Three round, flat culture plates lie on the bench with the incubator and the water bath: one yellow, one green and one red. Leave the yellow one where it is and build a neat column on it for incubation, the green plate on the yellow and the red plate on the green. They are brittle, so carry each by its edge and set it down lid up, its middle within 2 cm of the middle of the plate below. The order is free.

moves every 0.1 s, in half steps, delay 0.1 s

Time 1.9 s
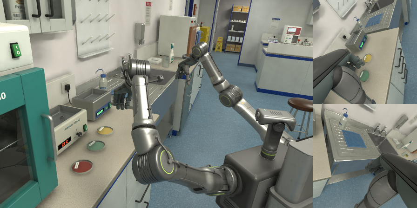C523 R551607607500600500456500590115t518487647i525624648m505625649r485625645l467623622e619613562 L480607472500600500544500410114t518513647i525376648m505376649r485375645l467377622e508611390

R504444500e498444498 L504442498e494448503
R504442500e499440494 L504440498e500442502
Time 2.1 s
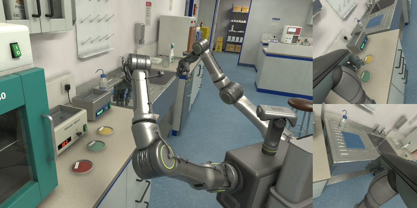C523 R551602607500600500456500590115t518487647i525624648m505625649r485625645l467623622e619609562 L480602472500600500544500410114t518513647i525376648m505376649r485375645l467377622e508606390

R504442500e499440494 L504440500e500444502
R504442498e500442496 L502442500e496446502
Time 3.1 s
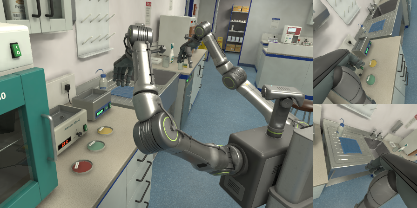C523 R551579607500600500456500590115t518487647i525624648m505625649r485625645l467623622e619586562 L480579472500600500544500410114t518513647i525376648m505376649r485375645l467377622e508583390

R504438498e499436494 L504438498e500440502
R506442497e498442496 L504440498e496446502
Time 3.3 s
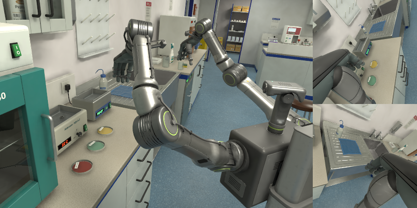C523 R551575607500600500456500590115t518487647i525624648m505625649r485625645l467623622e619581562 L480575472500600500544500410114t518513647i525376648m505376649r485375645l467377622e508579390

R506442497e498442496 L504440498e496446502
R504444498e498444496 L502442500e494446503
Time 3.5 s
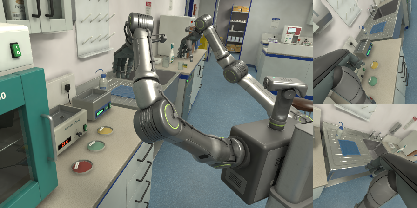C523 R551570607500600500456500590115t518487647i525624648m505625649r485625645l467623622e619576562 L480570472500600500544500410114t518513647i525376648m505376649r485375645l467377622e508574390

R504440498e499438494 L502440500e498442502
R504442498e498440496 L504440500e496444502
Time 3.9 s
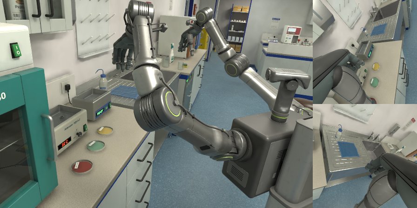C523 R551561607500600500456500590115t518487647i525624648m505625649r485625645l467623622e619567562 L480561472500600500544500410114t518513647i525376648m505376649r485375645l467377622e508565390

R506444499e498444496 L504444500e494448503
R504444500e498442496 L504444500e496448502
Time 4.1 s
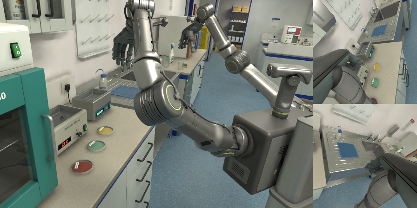C523 R551556607500600500456500590115t518487647i525624648m505625649r485625645l467623622e619563562 L480556472500600500544500410114t518513647i525376648m505376649r485375645l467377622e508560390

R504444500e498442496 L504442500e496446502
R506442497e498442496 L504440498e496446502
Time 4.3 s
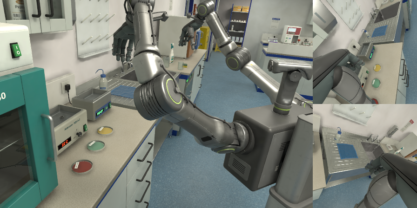C523 R551552607500600500456500590115t518487647i525624648m505625649r485625645l467623622e619558562 L480552472500600500544500410114t518513647i525376648m505376649r485375645l467377622e508556390

R506444497e498446498 L504442498e492450503
R506450497e496454504 L504448498e482460506
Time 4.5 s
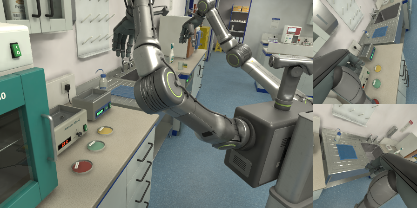C523 R551547607500600500456500590115t518487647i525624648m505625649r485625645l467623622e619554562 L480547472500600500544500410114t518513647i525376648m505376649r485375645l467377622e508551390

R504458498e495464507 L504458500e476470506
R504468498e496470502 L504466500e482476506
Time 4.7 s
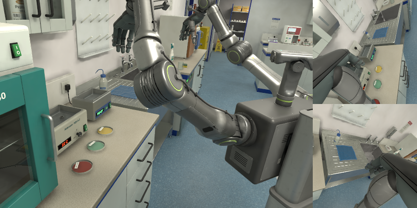C523 R551543607500600500456500590115t518487647i525624648m505625649r485625645l467623622e619550563 L480543472500600500545500410114t518513647i525376648m505376649r485375645l467377622e507548390

R504476498e498476498 L504476500e490482505
R504484498e498482496 L504482498e496486502
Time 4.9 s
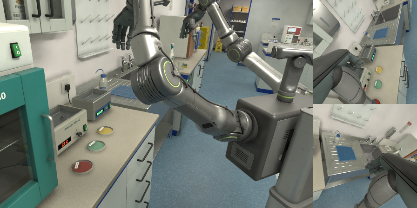C523 R551540607500600500456500590115t518487647i525624648m505625649r485625645l467623622e619548564 L480540472500600500544500410114t518513647i525376648m505376649r485375645l467377622e505546390

Le498492502
R506494497
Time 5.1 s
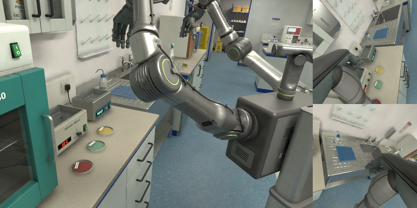C523 R551539607500600500456500590115t518487647i525624648m505625649r485625645l467623622e619546564 L480539472500600500544500410114t518513647i525376648m505376649r485375645l467377622e505544390

hold
hold
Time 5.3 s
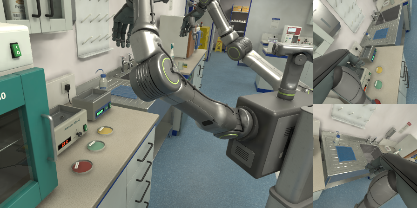C523 R551538607500600500456500590115t518487647i525624648m505625649r485625645l467623622e619546564 L480538472500600500544500410114t518513647i525376648m505376649r485375645l467377622e505544390

L493520515496502504500t500498501i500502501m500502500r500502500l500501501
L483546532491502509500t500495501i500505501m500505500r500505500l500503502
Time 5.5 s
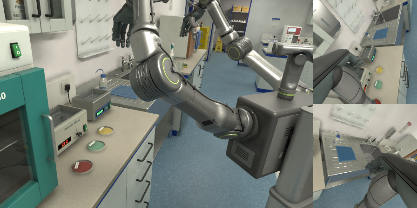C523 R551538607500600500456500590115t518487647i525624648m505625649r485625645l467623622e619546564 L480539472500600500544500410114t518513647i525376648m505376649r485375645l467377622e505544390

L470576551485504513500t500496501r500505500
L461594562483504516500t500496500i500504500m500505500r500505500l500503501
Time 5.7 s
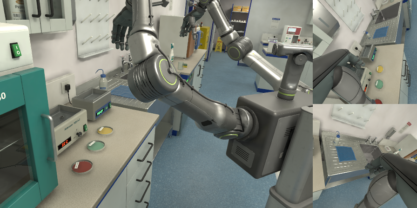C523 R551538607500600500456500590115t518487647i525624648m505625649r485625645l467623622e619546564 L478543474497600497544499410112t518509648i525380649m505379649r485378645l467379623e503545391

L458606566482504518500t500491502i500503501m500501501l500502501
L456612564482504520500t500499500i500500499m500501500r500501500
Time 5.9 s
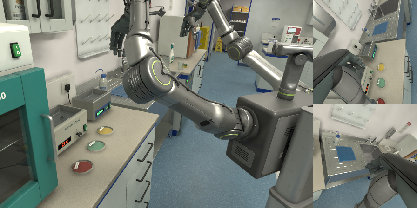C523 R551538607500600500456500590115t518487647i525624648m505625649r485625645l467623622e619546564 L474551479493599492543496410107t518507648i525382649m505381649r485381645l467383625e500547394

L457616560482504520500t500496501i500502500m500502500r500501500
L457620556484504522500t500489501i500506501m500505500
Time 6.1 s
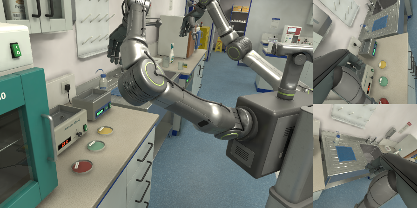C523 R551538607500600500456500590115t518487647i525624648m505625649r485625645l467623622e619546564 L470560485488598487542493410104t518504649i525383650m505381649r485382645l467384626e497550397

L457622552486506521500t500502499i500499500m500501500
L454624550488506521500i500498500e455558532
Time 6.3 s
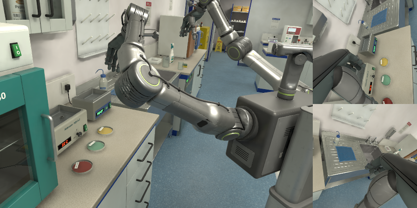C523 R551538607500600500456500590115t518487647i525624648m505625649r485625645l467623622e619546564 L466570489483597482542490410095t518498650i525386650m505384649r485382645l467383626e494552399

L454626546490506521500i500497499e468542523
L455626540490508521500e479530516
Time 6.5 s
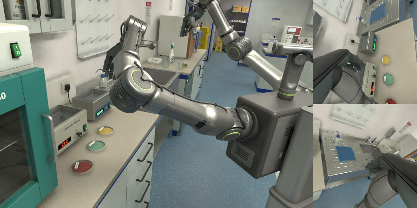C523 R551538607500600500456500590115t518487647i525624648m505625649r485625645l467623622e619546564 L461580493477595478541489409103t518504648i525383650m505383649r485382645l467383626e489557402

L461620534492508521500e489520511
L462614528496510518500e483524510
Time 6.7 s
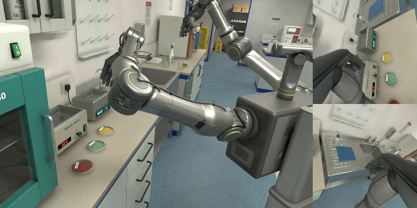C523 R551538607500600500456500590115t518487647i525624648m505625649r485625645l467623622e619546564 L457591496471593476540489409104t518506648i525383649m505383649r485382645l467383626e488560403

L462614526498510518500e475552510
L460620524498512520500
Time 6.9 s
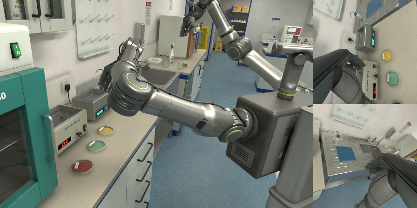C523 R551538607500600500456500590115t518487647i525624648m505625649r485625645l467623622e619546564 L454600499466591475538489408105t518506648i525383649m505383649r485382645l467383626e487561404

L460628522500512520500
L460632520502514520500
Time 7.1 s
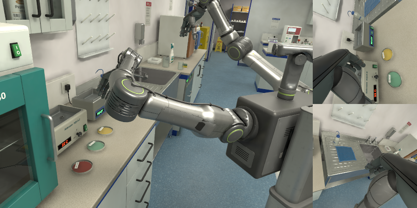C523 R551538607500600500456500590115t518487647i525624648m505625649r485625645l467623622e619546564 L450610501461589475536490407105t518506648i525383649m505383649r485382645l467383626e484566405

L461634514504514522500
L463634509504516522500
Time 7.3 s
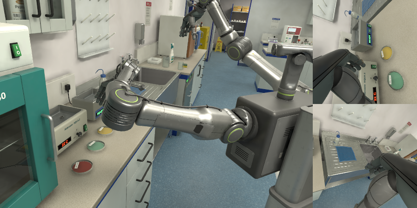C523 R551538607500600500456500590115t518487647i525624648m505625649r485625645l467623622e619546564 L446621503455586477533492406105t518506648i525383649m505383649r485382645l467383626e481574405

L466632503506516522500
L466630499508516521500
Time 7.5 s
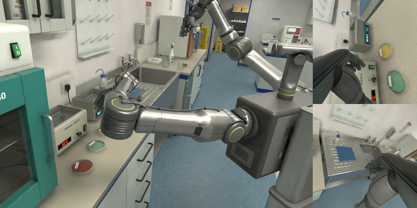C523 R551538607500600500456500590115t518487647i525624648m505625649r485625645l467623622e619546564 L442632504449584480529495405105t518506648i525383649m505383649r485382645l467383626e480581405

L469622495508516521500
L473612490508514519500
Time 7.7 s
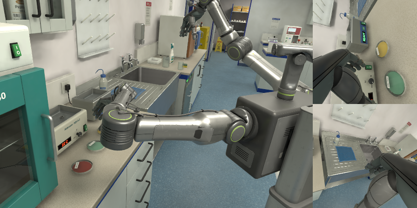C523 R551538607500600500456500590115t518487647i525624648m505625649r485625645l467623622e619546564 L439642504444581484526498403105t518506648i525383649m505383649r485382645l467383626e479590403

L479594488508512517500
L483578487507510515500
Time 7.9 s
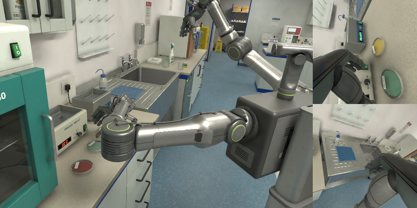C523 R551538607500600500456500590115t518487647i525624648m505625649r485625645l467623622e619546564 L436651504439578488522501402105t518506648i525383649m505383649r485382645l467383626e479599401

L489556489505506514500
L495532492503504508500
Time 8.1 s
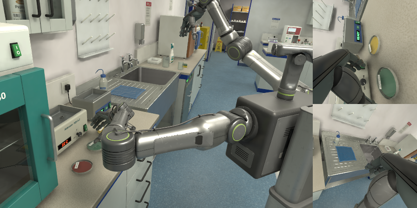C523 R551538607500600500456500590115t518487647i525624648m505625649r485625645l467623622e619546564 L435657503435576491519504402105t518506648i525383649m505383649r485382645l467383626e480606398

hold
hold
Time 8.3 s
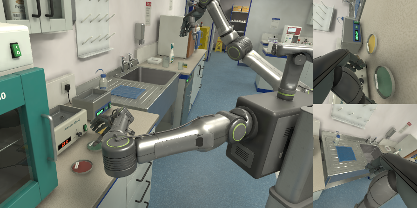C523 R551538607500600500456500590115t518487647i525624648m505625649r485625645l467623622e619546564 L434660503434574492518505402105t518506648i525383649m505383649r485382645l467383626e481610397

hold
hold
hold
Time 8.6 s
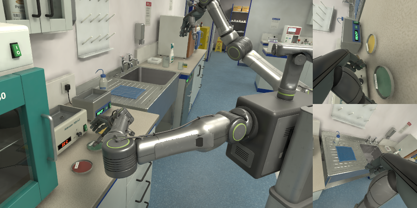C523 R551538607500600500456500590115t518487647i525624648m505625649r485625645l467623622e619546564 L434661503434574492518505402105t518506648i525383649m505383649r485382645l467383626e481611397

hold
L504494496
L504492496
hold
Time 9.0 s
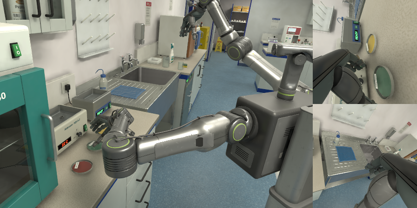C523 R551538607500600500456500590115t518487647i525624648m505625649r485625645l467623622e619546564 L434661503434574492518505402105t518506648i525383649m505383649r485382645l467383626e481611397

hold
L504496498
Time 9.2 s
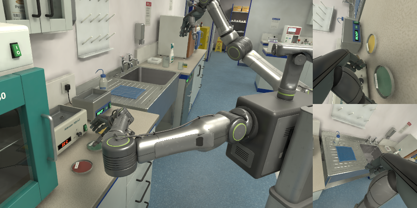C523 R551538607500600500456500590115t518487647i525624648m505625649r485625645l467623622e619546564 L434660502434574492518505402105t518506648i525383649m505383649r485382645l467383626e481610396

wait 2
L504516498
L504536496
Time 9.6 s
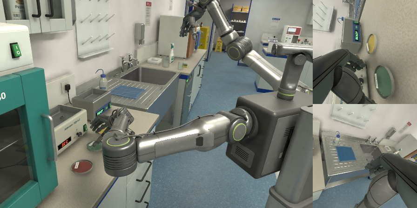C523 R551538607500600500456500590115t518487647i525624648m505625649r485625645l467623622e619546564 L434660502434574492518505402105t518506648i525383649m505383649r485382645l467383626e481609396

L504548496
L504548496
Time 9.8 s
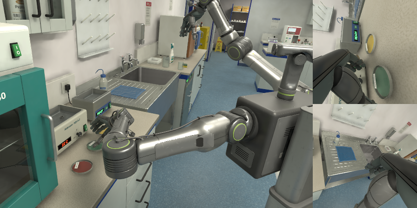C523 R551538607500600500456500590115t518487647i525624648m505625649r485625645l467623622e619546564 L434662502434574492518505402105t518506648i525383649m505383649r485382645l467383626e482613396

L504538498
L504526500
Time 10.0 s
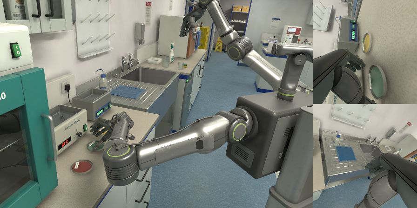C523 R551538607500600500456500590115t518487647i525624648m505625649r485625645l467623622e619546564 L434667502434574492518505402105t518506648i525383649m505383649r485382645l467383626e483619396

L504514500
hold
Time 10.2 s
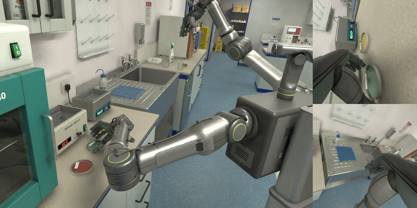C523 R551538607500600500456500590115t518487647i525624648m505625649r485625645l467623622e619546564 L434670502434574492518505402105t518506648i525383649m505383649r485382645l467383626e483623396

hold
Lt500497500i500501500m500501500r500502500l500502501
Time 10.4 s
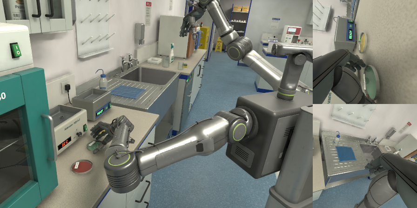C523 R551538607500600500456500590115t518487647i525624648m505625649r485625645l467623622e619546564 L434671502434574492518505402105t518506648i525383649m505383649r485382645l467383626e484625396

Lt500494500i500505500m500505500r500505500l500505502
Lt500491500i500508500m500508500r500508500l500508503
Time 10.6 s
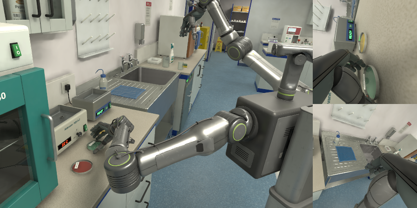C523 R551538607500600500456500590115t518487647i525624648m505625649r485625645l467623622e619546564 L434671502434574492518505402102t518504648i525384649m505384649r485384645l467385626e484625396

Lt500490500i500510500m500510500r500510500l500509503
Lt500495500i500510500m500510500r500505500
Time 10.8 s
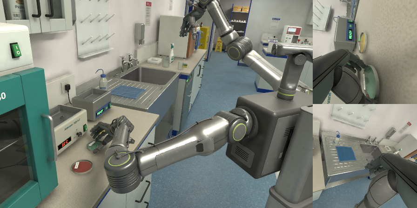C523 R551538607500600500456500590115t518487647i525624648m505625649r485625645l467623622e619546564 L434671502434574492518505402091t518498648i525390649m505389649r485389645l467390628e484625396

Lt499500500i500499500m500505500r500505500
Lt500498500i500501500m500499500r500505500l500502500
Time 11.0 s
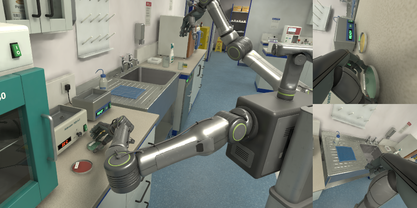C523 R551538607500600500456500590115t518487647i525624648m505625649r485625645l467623622e619546564 L434671502434574492518505402086t518498648i525393649m505396649r485393645l467394630e484625396

Lt500492501i500502501m500499500
Lt501489501i500506501m500501500
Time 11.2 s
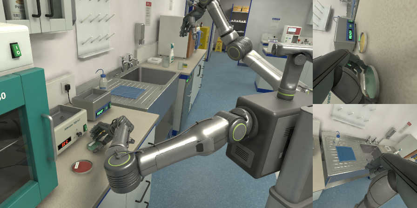C523 R551538607500600500456500590115t518487647i525624648m505625649r485625645l467623622e619546564 L434671502434574492518505402086t518497648i525391649m505395649r485396645l468396630e484625396

Lt500487500i500507500
L504494498t500490500i500509500
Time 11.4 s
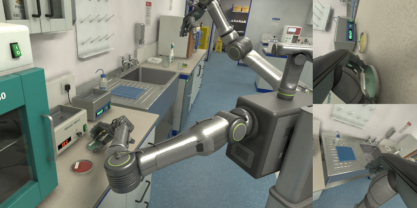C523 R551538607500600500456500590115t518487647i525624648m505625649r485625645l467623622e619546564 L434671502434574492518505402084t518495648i525390650m505396649r485398645l468396630e484625396

L502486498
L502474498t501491500i499510500m500501499r500501500l500501500
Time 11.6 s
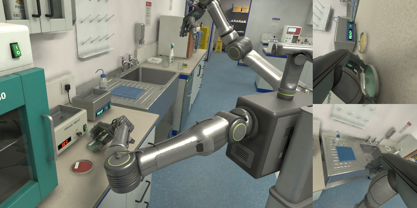C523 R551538607500600500456500590115t518487647i525624648m505625649r485625645l467623622e619546564 L434671502434574492518505402083t518494648i526390649m505396649r485398645l468396630e484625396

L504460498
L504452500i499510501m500501500
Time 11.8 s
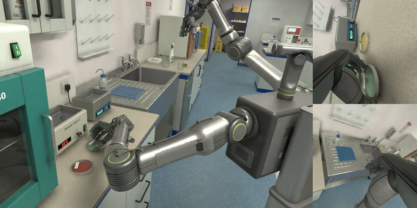C523 R551538607500600500456500590115t518487647i525624648m505625649r485625645l467623622e619546564 L434669502434574492518505402082t518494648i525391649m505397649r485398645l468396630e483623396

L504460500
L502474498
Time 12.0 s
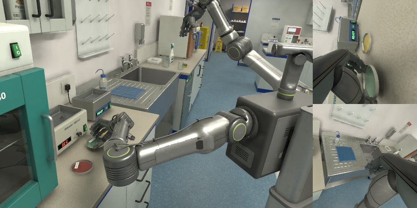C523 R551538607500600500456500590115t518487647i525624648m505625649r485625645l467623622e619546564 L435665502434574492518505402082t518494648i525391649m505397649r485399645l468397630e483618396

hold
L502494498
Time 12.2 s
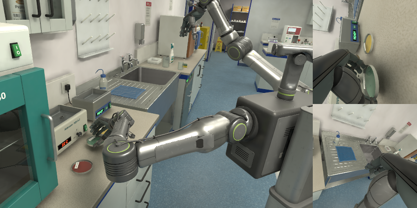C523 R551538607500600500456500590115t518487647i525624648m505625649r485625645l467623622e619546564 L435663502434574492518505402082t518494648i525391649m505398649r485399645l468397630e482615396

hold
hold
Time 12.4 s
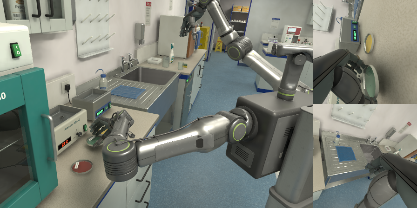C523 R551538607500600500456500590115t518487647i525624648m505625649r485625645l467623622e619546564 L434663502434574492518505402082t518494648i525391649m505398649r485399645l468397630e482614396

L506486522500504500500
L508476549500510500500
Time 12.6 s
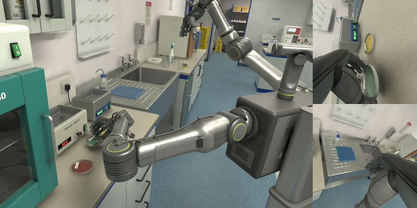C523 R551538607500600500456500590115t518487647i525624648m505625649r485625645l467623622e619546564 L434663502434574492518505402082t518494648i525391649m505398649r485399645l468397630e482614396

L512476583500516500500
L514484609500522502500
